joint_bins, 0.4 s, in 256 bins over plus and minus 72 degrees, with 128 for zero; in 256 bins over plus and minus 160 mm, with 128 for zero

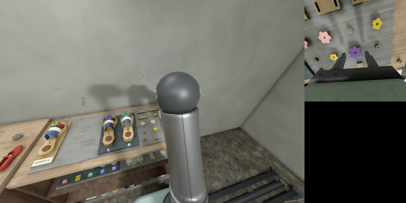R joints -17 20 -32 118 14 46 -16, 463 -82 52, 0 0 -100, -13 -99 0, 59. Torso joints 464. Base. Camera 17 130 625, 77 -19 -60, -24 -97 0

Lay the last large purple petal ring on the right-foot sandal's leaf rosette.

130 131 130 130 130 124 126 136 128 128 128 128
